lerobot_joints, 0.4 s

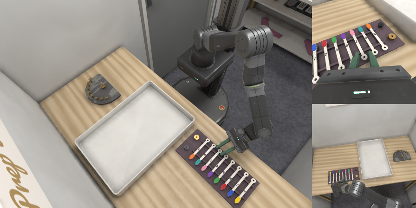R joints -63 57 69 121 -65 118, 449 452 856, 72 -29 -63, -38 -93 0, 28. Torso joints 441. Base. Camera 834 492 1864, -29 -39 -87, -73 68 -7
{"j1.pos": -62.7, "j2.pos": 57.2, "j3.pos": 69.1, "j4.pos": 120.9, "j5.pos": -64.5, "j6.pos": 117.6, "grip.pos": 26, "t1.pos": 441.0, "forward.pos": 0.0, "left.pos": 0.0, "turn_left.pos": 0.0}

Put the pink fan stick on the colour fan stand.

{"j1.pos": -62.7, "j2.pos": 57.5, "j3.pos": 69.0, "j4.pos": 120.8, "j5.pos": -64.4, "j6.pos": 117.8, "grip.pos": 0, "t1.pos": 441.0, "forward.pos": -0.2, "left.pos": 0.1, "turn_left.pos": 0.0}
